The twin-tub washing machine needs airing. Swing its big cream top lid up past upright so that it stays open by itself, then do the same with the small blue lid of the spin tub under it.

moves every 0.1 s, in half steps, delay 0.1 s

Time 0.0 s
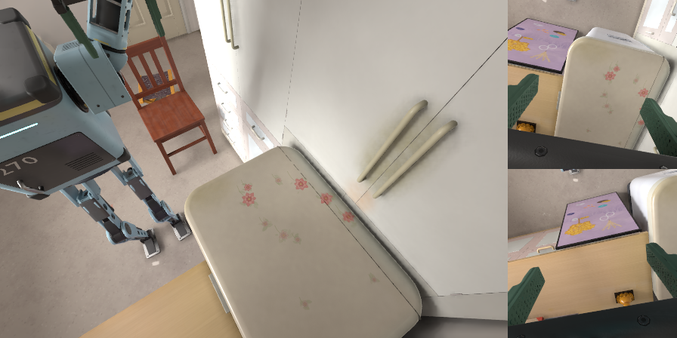C560 R373559295500600500585500552110e312542268 L443559351500600501585500553110e428536420

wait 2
L504502502498498501500
L509506505497496503500
L516510507495494504500
L521514509495492504500
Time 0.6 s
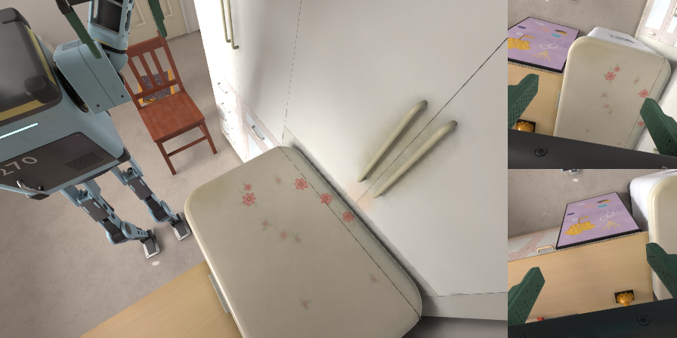C560 R373559295500600500585500552110e312542268 L444560352499600499584501554110e429537421

L525520511494490505500e511518519
L530526511491488508500e514522522
L536532514491488511500e519530526
L538538515491486511500e525536526
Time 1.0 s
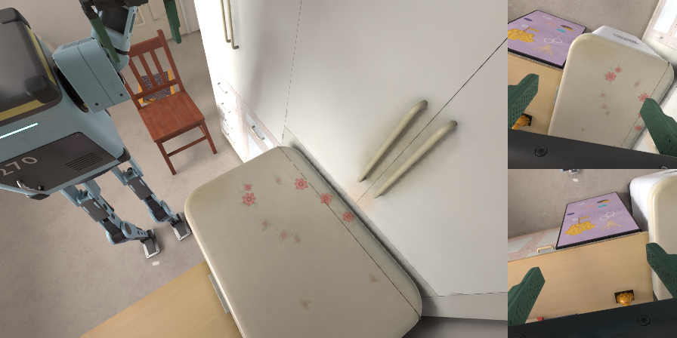C560 R373559295500600500585500552110e312542268 L449565354494600493579509561110e431541425

L540544513489484512500e527542529
L540552511489484515500e530546530
L539560509489484517500e534554529
L538568505489484517500e535560526
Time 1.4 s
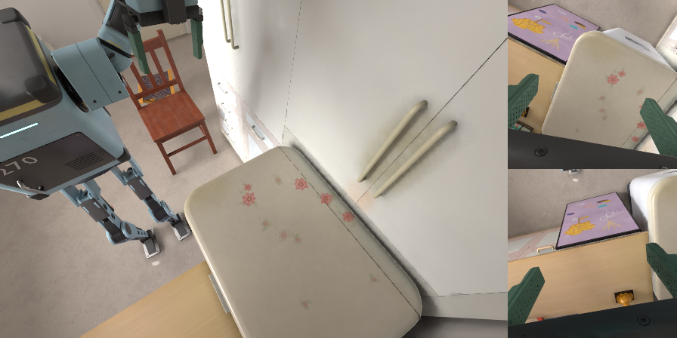C560 R373559295500600500585500552110e312542268 L458575357486598484570522568110e437550431

L534574500490486519500
L530580493490488519500
L524586485491488521500
L519594479494490521500e544576505
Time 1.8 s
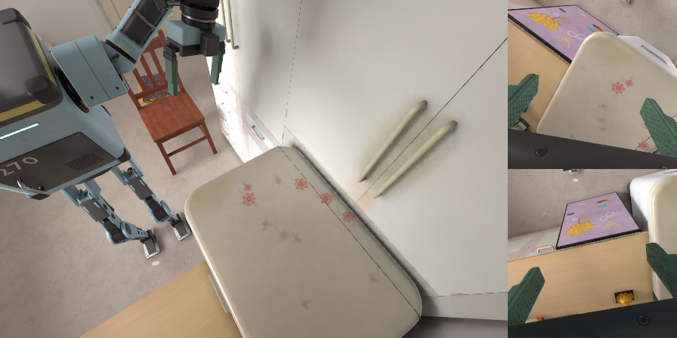C560 R373559295500600500585500552110e312542268 L465595356472592473557538573110e447567436

L512598471495494519500e547582497
L509600464497496518500e547584487
L504606458500500516500e548584476
L500608453503506510500e547586466
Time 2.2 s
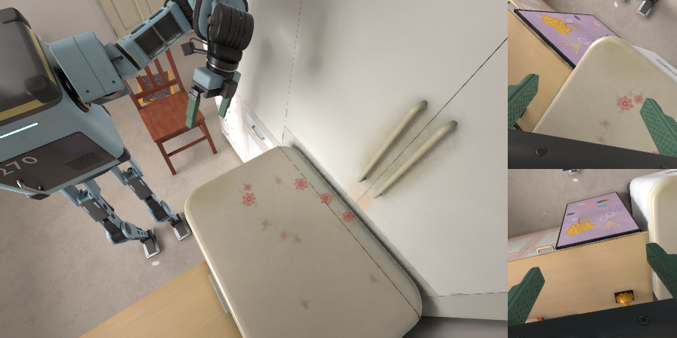C560 R373559295500600500585500552110e312542268 L467614350462587470549547573110e455581435

L496608449507510505500e545580454
L491610445508514501500e545574441
L488608439512516495500e543572433
L486604436512520490500e538566418
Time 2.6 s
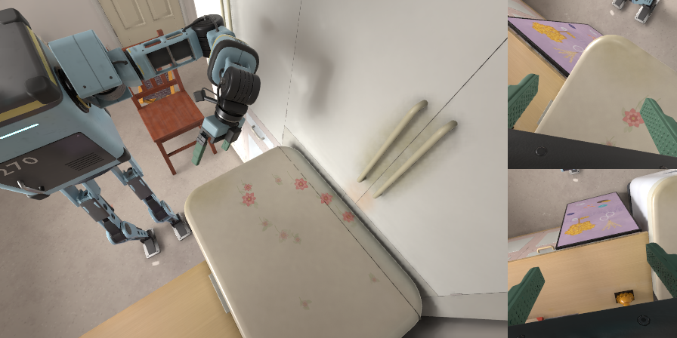C560 R373559295500600500585500552110e312542268 L466637339457587478554545571110e465598426

L482596435513524484500e532552413
L476590434513528481500e528542406
L475580432513530476500e521532401
L476570434512530471500e514524399
